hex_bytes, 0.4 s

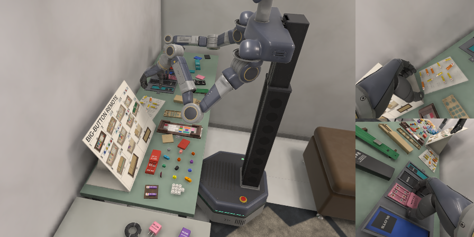R -45 889 1555, -1 100 -2, -19 -2 -98, 42, tips 15 17 124, 24 74 125, 6 74 125, -10 43 56, -22 42 51. L -107 715 1144, 0 100 -1, 98 0 -19, 60, tips 15 -9 124, 21 -84 126, 4 -84 125, -12 -85 122, -28 -87 109. Base. Camera 915, 2 63 77, 100 -3 0

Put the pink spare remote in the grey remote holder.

8008008008008008006D28007A080280185D8008008617FE80480082C8027ED8218008008008008008005F2800800800800800800800800800800800800800800800800800800
